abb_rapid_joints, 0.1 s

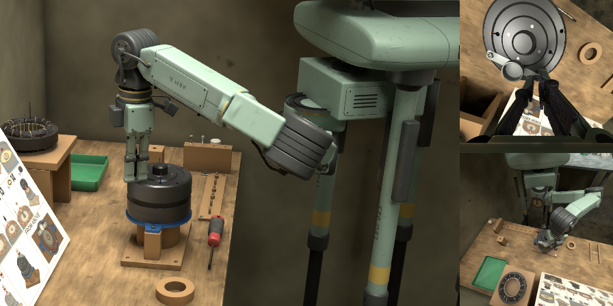R joints -64 108 65 113 63 105 119, 619 17 182, 0 0 -100, -7 100 0, 8. Torso joints 597. Base. Camera 954 1372 768, -34 -87 -36, -94 34 6
MoveAbsJ [-63.5,108.2,64.9,112.8,62.7,104.6,119.3], vmax, fine, tool0;
g_MoveTo 7.8;
Set_torso [597.2];
Set_base [0.0,0.0,0.0];

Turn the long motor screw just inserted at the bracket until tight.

MoveAbsJ [-62.7,107.3,64.6,113.0,63.3,105.3,144.4], vmax, fine, tool0;
g_MoveTo 5.5;
Set_base [-0.1,0.0,0.0];
